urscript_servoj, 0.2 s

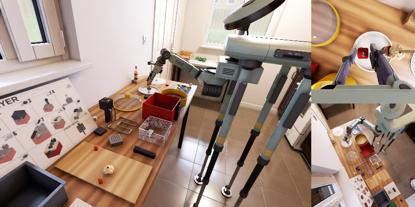R joints 80 81 -64 118 86 -92 -165, 696 -149 115, 41 14 -90, 33 -94 1, 37. Torso joints 616. Base. Camera 248 925 546, 29 -83 -48, -93 -37 7
servoj([1.4000, 1.4134, -1.1244, 2.0647, 1.5053, -1.6108, -2.8716])
rq_move(176)
set_torso([0.616])
set_base([0.000, 0.000, 0.0000])

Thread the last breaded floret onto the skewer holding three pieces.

rq_move(169)
